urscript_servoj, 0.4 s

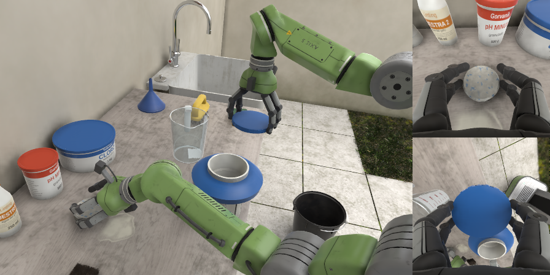R joints -23 84 -17 39 131 134 -51, 673 50 190, 0 0 -100, -91 -41 0, 97, tips 19 -55 147, 18 58 148, -18 60 147, -18 -59 147. L joints 20 26 8 64 143 55 -78, 713 506 38, 63 53 -57, 64 -77 0, 49, tips 18 35 147, 18 -29 146, -18 -43 147, -18 44 147. Torso joints 742. Camera 99 567 608, 71 -45 -54, -51 -86 6
servoj([-0.3944, 1.4656, -0.3011, 0.6797, 2.2787, 2.3364, -0.8931]) # right
rq_move(59) # right
set_thumb([0.019, -0.055, 0.147]) # right
set_index([0.018, 0.058, 0.148]) # right
set_middle([-0.018, 0.060, 0.147]) # right
set_ring([-0.018, -0.059, 0.147]) # right
servoj([0.3556, 0.4528, 0.1365, 1.1253, 2.5014, 0.9559, -1.3542]) # left
rq_move(157) # left
set_thumb([0.018, 0.035, 0.147]) # left
set_index([0.018, -0.029, 0.146]) # left
set_middle([-0.018, -0.043, 0.147]) # left
set_ring([-0.018, 0.044, 0.147]) # left
set_torso([0.742])

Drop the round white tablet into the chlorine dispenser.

servoj([-0.3943, 1.4631, -0.3018, 0.6866, 2.2746, 2.3425, -0.8974]) # right
rq_move(90) # right
set_thumb([0.018, -0.010, 0.140]) # right
set_index([0.021, -0.007, 0.132]) # right
set_middle([-0.015, -0.007, 0.132]) # right
set_ring([-0.015, 0.008, 0.131]) # right
servoj([0.3567, 0.4433, 0.1635, 1.1510, 2.5024, 1.0028, -1.3909]) # left
rq_move(129) # left
set_thumb([0.018, 0.039, 0.147]) # left
set_index([0.018, -0.040, 0.147]) # left
set_middle([-0.018, -0.035, 0.147]) # left
set_ring([-0.018, 0.034, 0.147]) # left
